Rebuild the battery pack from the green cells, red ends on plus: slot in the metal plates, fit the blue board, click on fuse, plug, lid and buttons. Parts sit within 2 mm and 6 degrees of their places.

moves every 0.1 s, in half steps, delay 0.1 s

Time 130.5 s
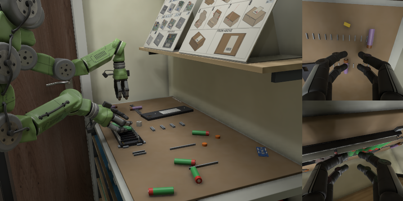C514 R467593514568553550457475587027t518481647i518523646m482519647r482481647e396558411 L456584598500600500467500594025t518521647i518480647m482479647r482520647e398538550

Ri500497500
Ri500493500
Ri500493499
hold
Ri500496499
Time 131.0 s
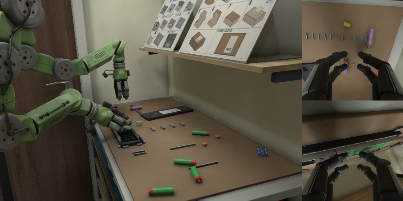C514 R467593515568553550457475587026t518481647i518523647m482519647r482481647e396558412 L456584598500600500467500594025t518521647i518480647m482479647r482520647e398538550

hold
R498496499
R500492497t501499500m500501500r500499500
R503484490497500503500
R506478479492502509500i500501500
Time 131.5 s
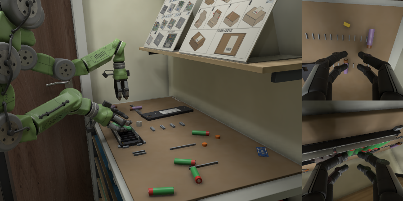C514 R467592514568554550457475587023t518480647i518519646m482519647r482480647e396558412 L456584598500600500467500594025t518521647i518480647m482479647r482520647e398538550

R511480458487502520500
R517490437482504532500
R525496418477506541500
R530498406472506547500
R533500395467506553500
